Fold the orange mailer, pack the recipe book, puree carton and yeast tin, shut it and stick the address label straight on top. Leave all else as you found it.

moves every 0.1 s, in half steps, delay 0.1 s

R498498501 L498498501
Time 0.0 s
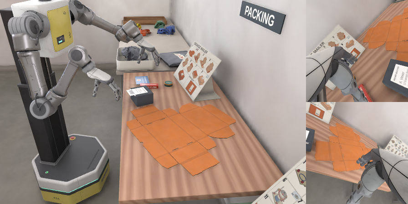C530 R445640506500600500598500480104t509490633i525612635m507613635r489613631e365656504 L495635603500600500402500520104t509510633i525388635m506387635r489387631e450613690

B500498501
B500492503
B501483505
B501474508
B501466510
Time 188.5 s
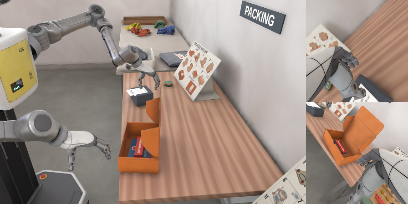C530 R445646402508600504588491547104t509490633i525613635m507613636r488613632e352566339 L497658567501600505400501504071t511493634i525405635m507406635r489405631e414568623

L549498601t500503500i500497500m500498500r500497500e496494502
L549496601t500501500i500499500r500499500
L551494600t500503500i500498500m500497500r500498500
L549498601500498500500t500501500m500498500
L551498600t500503500i500497500m500498500r500498500
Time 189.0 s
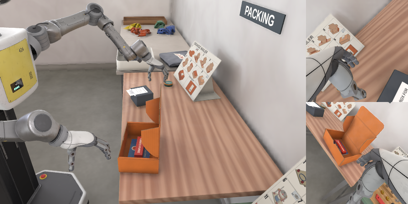C530 R445646402508600504588491546104t509490633i525613635m507613636r488613632e352566339 L511658593502600505400501504076t511495634i525403635m507403635r489402631e412567625

L551498600t500501500i500499500
L551498600502498499500t500502500i500498500m499498500r500497500e541502465
L550498602r500498500e548512460
L550506598504498498500t500503500i500497500m500497500r500497500
L546524589t500501500i499499500m500499500r500499500
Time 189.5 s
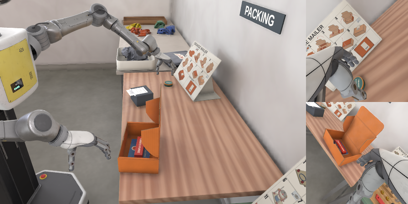C530 R445646403508600504588491547104t509490633i525613635m507613636r488613632e352566339 L525658619501600504400501503081t511498634i525400635m506400635r489399631e420567618

L527544558502498499500t500502500i499498500m500498500r500498500
L509556524i500499500r500499500
L499540503
L496516497
hold
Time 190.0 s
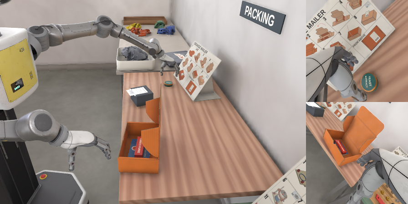C530 R445646403508600504588491547104t509490633i525613635m507613636r488613632e352566339 L532668632502600505400502502086t510500634i525398635m506398635r489397631e427582614

hold
hold
hold
L496498495
L495496494
hold
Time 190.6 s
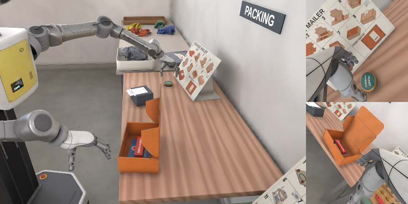C530 R445646403508600504588491547104t509490633i525613635m507613636r488613632e352566339 L532668632502600506400502502086t510500634i525398635m506398635r489397631e427582613

hold
hold
L496516497t500498500i500502500m500502500r500502500
L495532498t500496500i500503500r500504500
L495542498t500499500i500502500r500501500
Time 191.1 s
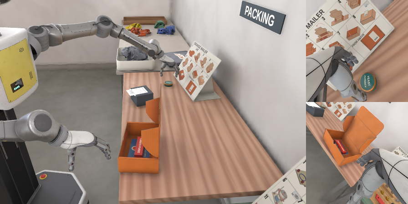C530 R445646403508600504588491547104t509490633i525613635m507613636r488613632e352566339 L532669632502600506400502502086t510500634i525398635m506398635r489397631e427583613

L496544500t500498500i500503500m500503500r500503500e514536482
L496544500t500496500i500503500m500502500e517540481
L495542498t500490500i500506500m500503500
L495534498500500500500t500499500i500501500m500501500
L496524497i500499500
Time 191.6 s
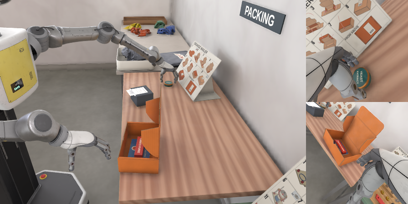C530 R445646403508600504588491547104t509490633i525613635m507613636r488613632e352566339 L531681632502600505400502502075t511494634i525404635m506401635r489402631e429591611

L497512499
hold
hold
Lt500499500i500502500m500502500r500501500
Lt501496500i500506500m500505500r500505500
L497496499t501492500i500509500m500509500r500508500
